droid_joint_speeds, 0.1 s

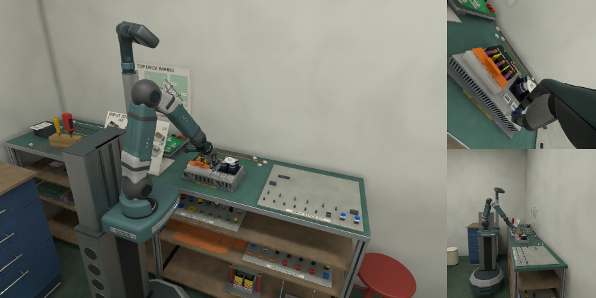R joints -71 6 135 0 -20, 200 422 128, 22 0 -98, 4 100 1, 0, tips 16 38 124, 16 54 125, 7 44 63. Torso joints 608. Base. Camera 649 -728 867, -29 84 -45, 94 35 4

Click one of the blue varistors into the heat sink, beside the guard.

[0.02, 0.01, -0.01, 0.00, -0.01, 1.00, 0.000, 0.000, 0.000, 0.000, 0.000, 0.000, 0.000, 0.000, 0.000, 0.000, -0.081, 0.000, 0.00]
